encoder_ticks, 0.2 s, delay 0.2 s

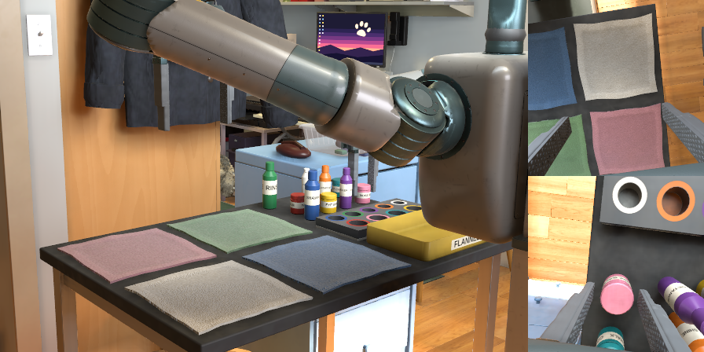R joints 96 45 -108 83 -84 76 -142, 678 -353 798, 0 0 -100, 2 100 0, 61. L joints 136 59 -112 116 118 -97 54, 473 339 1074, 0 0 -100, 0 100 0, 128. Torso joints 596. Base. Camera -639 1108 1274, 75 -63 -22, -64 -77 1
3140,2565,815,2997,1091,2918,433,61,3592,2721,778,3367,3391,946,2664,128,596,0,0,2048

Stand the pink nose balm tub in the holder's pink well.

3140,2565,815,2998,1091,2918,433,57,3591,2721,778,3367,3391,946,2664,128,596,0,0,2048
